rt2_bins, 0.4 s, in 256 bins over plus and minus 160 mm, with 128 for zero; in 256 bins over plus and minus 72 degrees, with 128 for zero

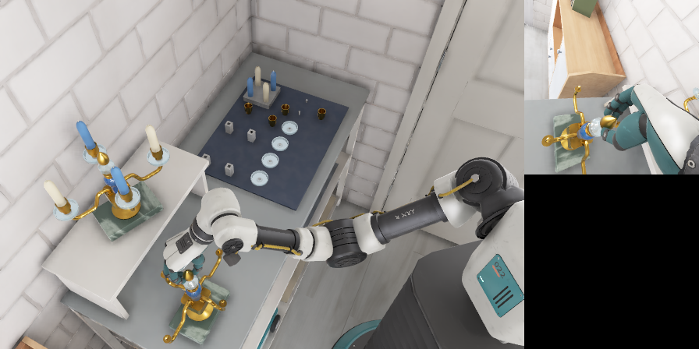R 635 -264 262, 1 1 -100, 98 19 2, 18, tips 15 30 124, 24 63 126, 6 62 125, -10 42 56, -22 42 51. Base. Camera 565 196 1272, -14 -56 -82, -97 25 -1

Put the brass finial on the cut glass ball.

0 128 128 124 128 128 128 247 128 128 128 128 128 128 128 128 128 128 128 128 128 128 128 128 128 128
